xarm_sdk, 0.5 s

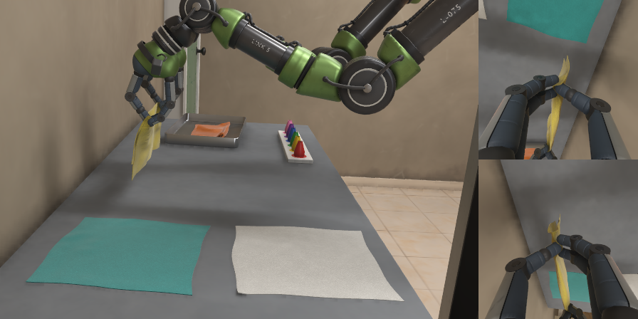R 737 -100 193, 13 0 -99, -99 6 -13, 0, tips 0 -4 140, 12 6 144, -12 6 144. L 739 92 194, 14 0 -99, 99 5 14, 0, tips 0 4 141, 12 -7 144, -12 -7 144. Base. Camera 600 1062 397, -5 -96 -28, -100 4 5
right.set_servo_cartesian([737.4, -100.4, 193.4, -172.3, 0.4, -93.2])
right.set_gripper_position(0)
right.move_thumb(0.0, -4.0, 140.4)
right.move_index(11.5, 6.3, 143.7)
right.move_middle(-11.5, 5.8, 143.6)
left.set_servo_cartesian([738.6, 92.5, 194.2, 172.2, 0.4, 92.6])
left.set_gripper_position(0)
left.move_thumb(0.0, 4.0, 140.8)
left.move_index(11.5, -7.5, 144.0)
left.move_middle(-11.5, -7.3, 144.2)
base.move(0.0, 0.0, 0.0)

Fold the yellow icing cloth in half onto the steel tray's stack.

right.set_servo_cartesian([737.4, -98.5, 193.6, -172.3, 0.4, -93.2])
right.move_thumb(0.0, 13.5, 129.9)
right.move_index(11.5, -9.3, 136.4)
right.move_middle(-11.5, -9.7, 136.0)
left.set_servo_cartesian([738.6, 94.4, 194.1, 172.2, 0.4, 92.6])
left.move_thumb(0.0, -13.9, 130.3)
left.move_index(11.5, 8.5, 136.4)
left.move_middle(-11.5, 10.4, 135.6)
base.move(0.5, -15.9, -0.2)
